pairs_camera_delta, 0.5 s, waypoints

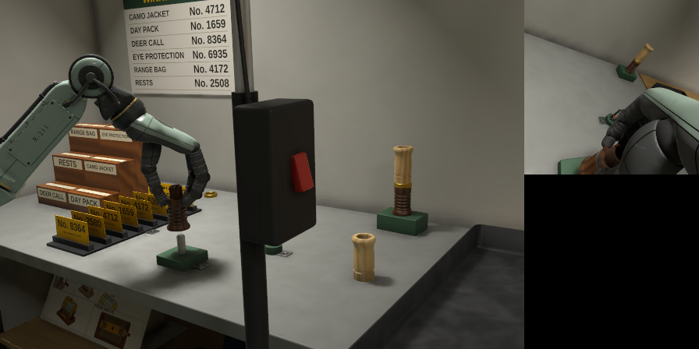R -160 39 1019, 5 97 24, 96 -12 26, 26, tips 19 32 149, 28 76 150, 5 76 150, -16 71 145. Base. Camera 1195, -4 -97 -23

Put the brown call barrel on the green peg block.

position x=+2 y=+4 z=-1 rotation rx=-0.3 ry=+0.0 rz=+0.1 grip=-15 thumb thumb_x=+2 thumb_y=+18 thumb_z=-5 index index_x=-1 index_y=-11 index_z=-3 middle middle_x=+0 middle_y=-6 middle_z=-2 ring ring_x=+0 ring_y=+0 ring_z=+0 | base forward=+0 left=+0 turn_left=+0.0
